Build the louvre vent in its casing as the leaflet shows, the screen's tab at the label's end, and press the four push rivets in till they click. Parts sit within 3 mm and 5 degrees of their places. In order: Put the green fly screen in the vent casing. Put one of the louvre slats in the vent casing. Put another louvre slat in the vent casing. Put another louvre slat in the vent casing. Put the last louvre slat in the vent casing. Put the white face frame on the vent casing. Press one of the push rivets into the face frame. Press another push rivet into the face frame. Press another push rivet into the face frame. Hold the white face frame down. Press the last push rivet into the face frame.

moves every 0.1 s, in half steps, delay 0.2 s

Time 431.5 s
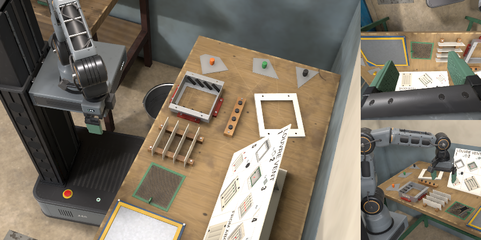C555 R441766437500600500519500598094e408704515

hold
B496500506
B488500519
B481499533
B480499535
R501500502 B487500522
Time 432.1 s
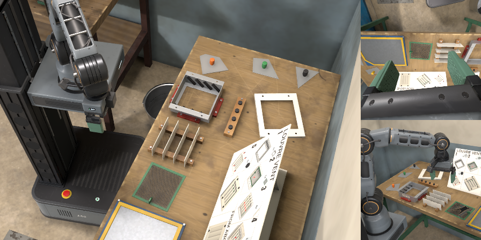C555 R441766439500600500516500599094e406704515

R502500499
hold
hold
R498500501
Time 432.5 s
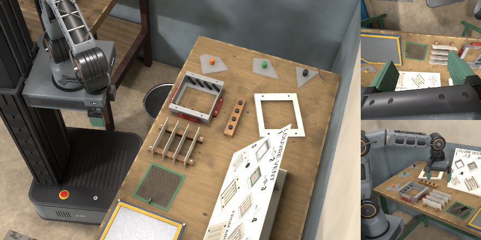C555 R441766443500600500510500599094e401704518

hold
hold
hold
hold
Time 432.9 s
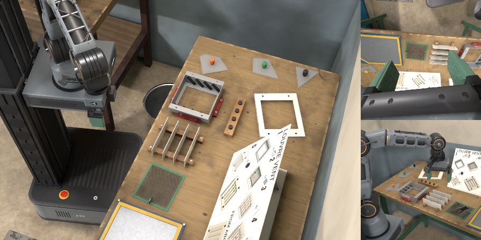C555 R441766443500600500511500599094e402704517

R500504500
R500510500e500510500
R500520500e500522500
R500530500e500534500
R500540500e500540500
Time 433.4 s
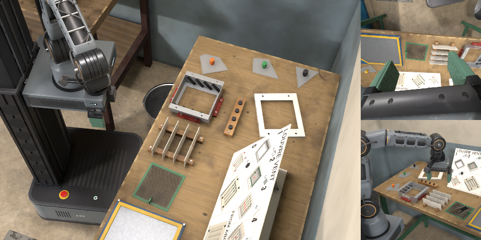C555 R440767443500600500511500599094e402704517

R500548500e500544500
R500554500e502544499
R500550500e502544499
R500546500e500544500
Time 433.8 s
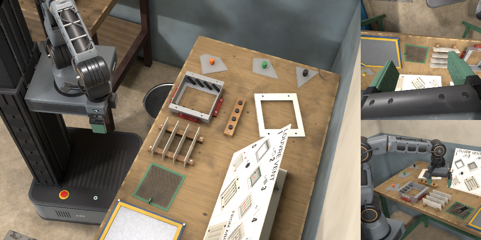C555 R441774443500600500511500599094e402712517

R500542500e500544500
R500544500e500544500
R500544500e500542500
R500542500e500542500
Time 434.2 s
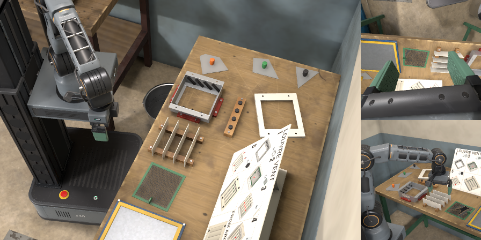C555 R441786443500600500511500599094e402722517

R500538500e500542500
R500540500e500542500
R500540500e500542500
R500542500e500542500
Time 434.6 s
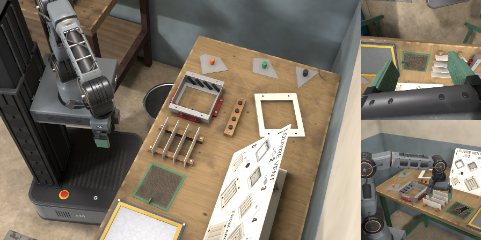C555 R441795443500600500511500599094e402731517

R500540500e500542500
R500542500e500542500
R500542500e500542500
R500542500e500542500
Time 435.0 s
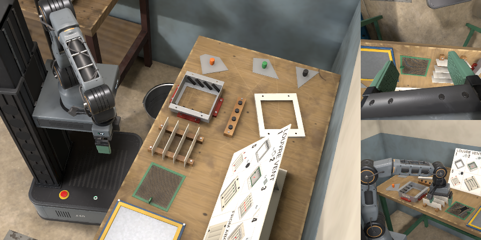C555 R440804443500600500511500599094e402740517

R500540500e500542500
R500540500e500542500
R500542500e500542500
R500542500e500542500
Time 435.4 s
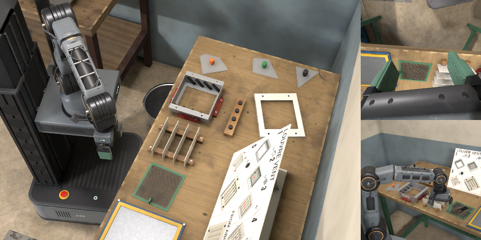C555 R440813443500600500511500599094e402749517

R500542500e500542500
R502538499e500542500
R500530500e498542501
R500520500e498532501
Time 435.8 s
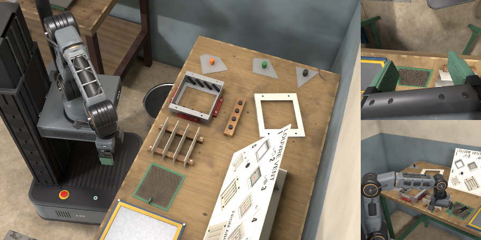C555 R440822443500600500511500599094e402757517

R500510500
hold
hold
hold
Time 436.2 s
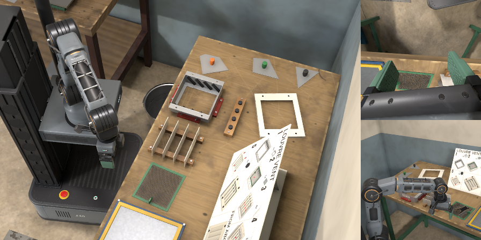C555 R441826443500600500511500599094e402764518

R508502494500492500460
R516502485500484500460
R531504471500468500460
R544504459500454500460
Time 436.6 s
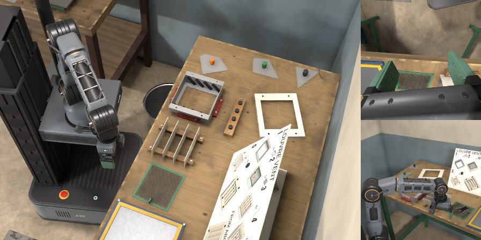C555 R441826443500600500509500600094e402764517

R555504447500444500460
R560504441500436500460
R563506441500434500460
R565506440500432500500
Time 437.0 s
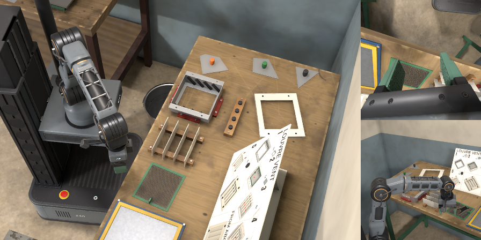C555 R450827434500600500478500598065e408766507

R565508437499432498500
R564510438499434498500
R558514445499440498500
R550520454500448500500
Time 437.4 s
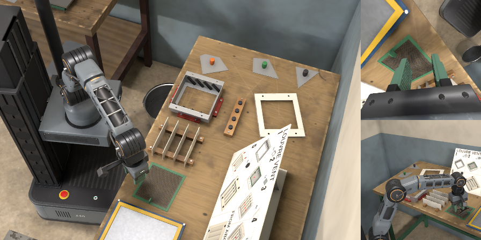C555 R463828422500600500434500575035e418773493

R534524469500464500500
R519524483499480498500
R507514492
hold
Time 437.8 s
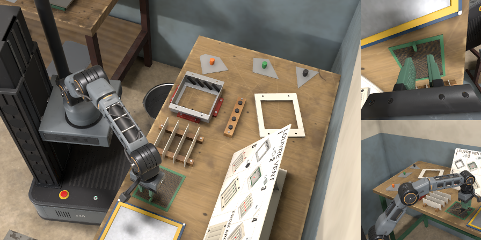C555 R473832412499600501411499546025e426783482

R500500500500500500500
hold
R500502500
R501512502
R502524503
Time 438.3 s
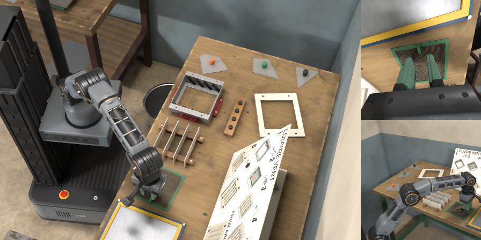C555 R474834411500600500410500543025e427784481

R504536502
R502542503
R501538502
R501528502500500500476
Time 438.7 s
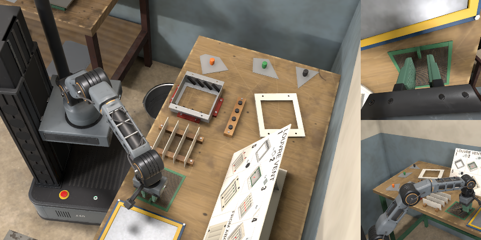C555 R475839411500600500410500543025e427784481

R500514500
hold
hold
R500500500
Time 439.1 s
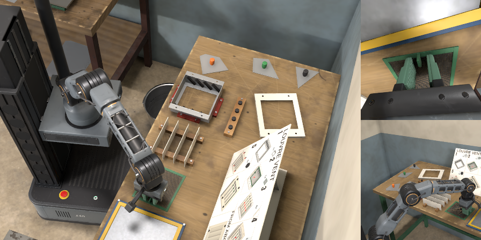C555 R475844412500600500410500543020e427785481

hold
R500498500
R500484500
R500464500
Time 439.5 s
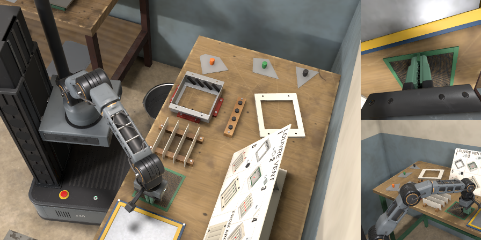C555 R475844412500600500410500543003e427784481

R500438500
R501422504500502500500
R506432524500510500500
R513454546500518500500
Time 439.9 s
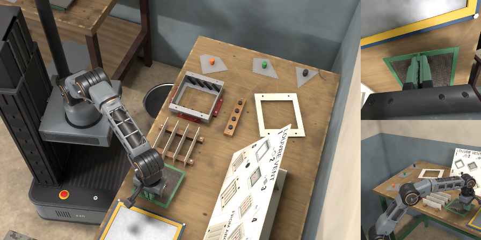C555 R475835412500600500410500543003e427784481

R519478577500530500500
R524492600500540500500
R527498613500546500500
R528498618502548499500
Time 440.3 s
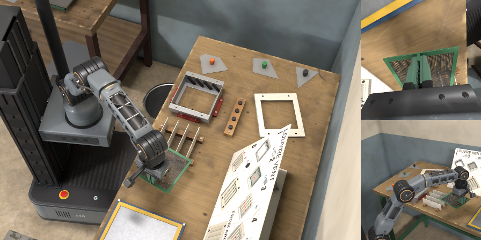C555 R478827424500600499419500558003e426779488

R529500619502548499500
R530500621503548500500
R530500621501548502500
R529498619500548500500
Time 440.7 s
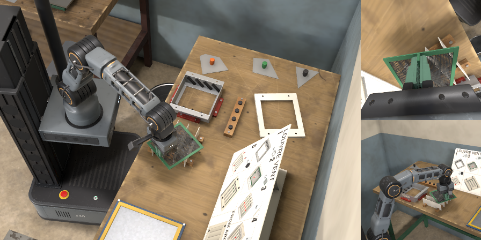C555 R484827449500600499444501583003e421770503

R530500621502548499500
R530500621502548499500
R530500621503550500500
R530498621502550499500
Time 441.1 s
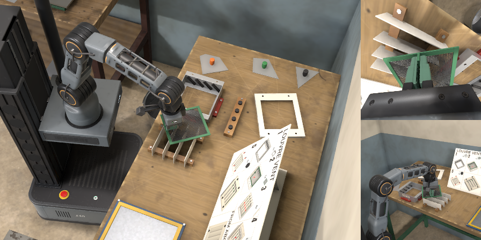C555 R490827474500600499475501597003e417767514

R530500621500548500500
R530500618500548500500
R529502609502544499500
R526504596502538499500
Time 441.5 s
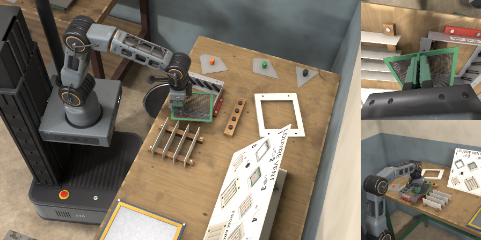C555 R496827499500600499511501599003e415765520

R519510567503526500500
R511514540503516500500
R505514516502508499500
R502508506
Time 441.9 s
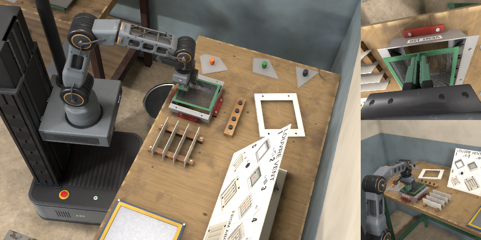C555 R501828517500600500535500594003e417766524

R501504502
hold
hold
hold
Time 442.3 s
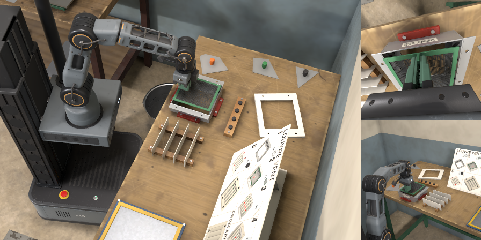C555 R501830518500600500537500593003e418766524

R500506500
R501514502499498498500
R501528502
R500540503
R500548500
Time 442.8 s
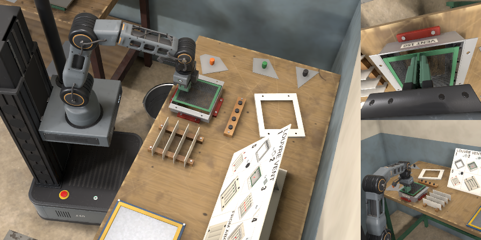C555 R501832518501600500536500593003e418766524

R500548500
R500538500
R500526500500500500517
R500512500
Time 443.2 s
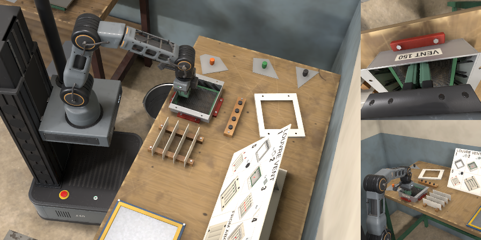C555 R502842518501600500536500593003e420766524

hold
hold
hold
hold
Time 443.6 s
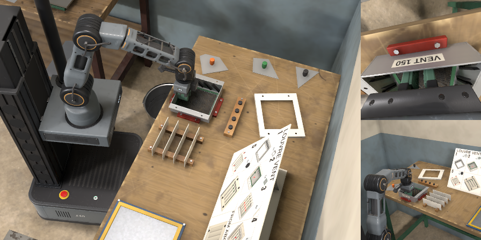C555 R502844518501600500536500593017e421767524

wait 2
R500484500
R500466500
R499444498
R499432496500504500504
